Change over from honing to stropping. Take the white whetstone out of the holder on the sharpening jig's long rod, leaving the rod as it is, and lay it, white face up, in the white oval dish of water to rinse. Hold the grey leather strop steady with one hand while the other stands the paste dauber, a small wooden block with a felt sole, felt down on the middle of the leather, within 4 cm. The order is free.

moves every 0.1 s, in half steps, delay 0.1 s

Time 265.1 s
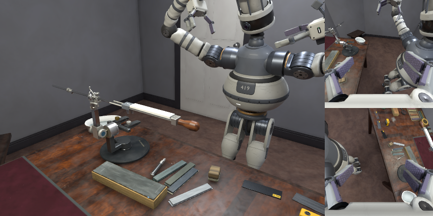C522 R545522525518582445419481445120e508524595 L602527461431539561563489577120e694541449

hold
R496508495501500498500 L496510495501500498500
R492528490504500498500e492518497 L492530490504500498500e499514494
R491548489505500496500e486534495 L491550489505500496500e499532490
R493562493e483550493 L494562494e500554486
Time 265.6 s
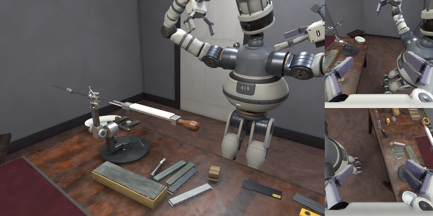C522 R543528523519583447418484445120e507528594 L601534459432539562562485577120e694543448

R502552504e488552499 L502550504e504562491
R508544510496500502500e493548500 L508542510496500502500e501568488
R509534511496500502500e492546490 L508534510496502502500e497568486
R507522507496500502500e491540477 L507520507498502503500e493560486
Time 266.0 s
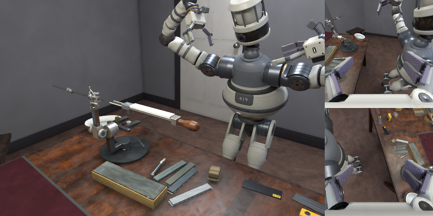C522 R544538524518582446418482445120e505538594 L601543460432539561562487577120e694557446

R507508507e495522479 L507506507498502503500e494534491
R506498506499498502500
hold
hold
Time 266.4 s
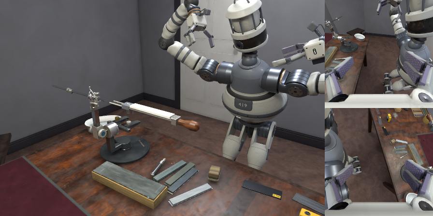C522 R545538525517581445419480445120e504541591 L602543461431539561563489577120e693561445

hold
R499504497500500500460
R499512487501494506460 L500500500
R499526473501488513460e487506472
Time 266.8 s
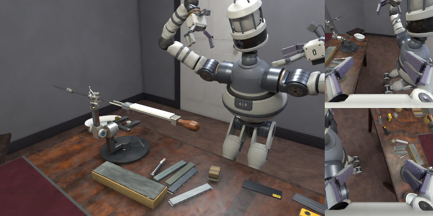C522 R545539524517582445420479444120e504541591 L602544461432539562563489577120e693561445

R498544453500482522500e479512449
R500556440499476526500e479512445
R500562432499472531460e483510450
R500564432499472531500
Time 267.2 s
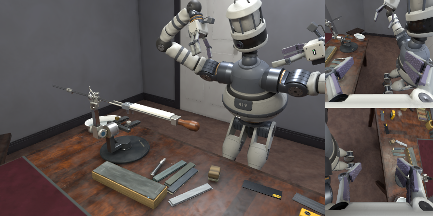C522 R545549513511584448434467433080e500542581 L602544461432539562563489577120e693561445

R498566431499472531500
R498566431499472531500
R499566430498472532500
R501566431498472532500
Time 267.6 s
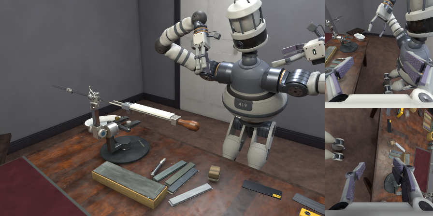C522 R544562500503586449457455422073e499543571 L602544461432539561563489577120e693561445

R500564432496472531500
R500564432497472529500
R501564433499472531500
R503564432498472532500
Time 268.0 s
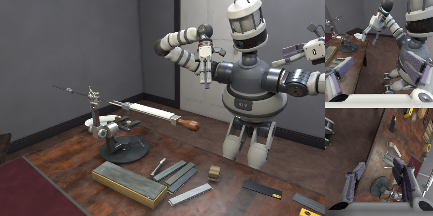C522 R545575486496585448483448416073e499545559 L602544461432539561563489577120e693561445

R501560433498472532500
R502560436498472532500
R502558436498472532500
R504556437498472532500
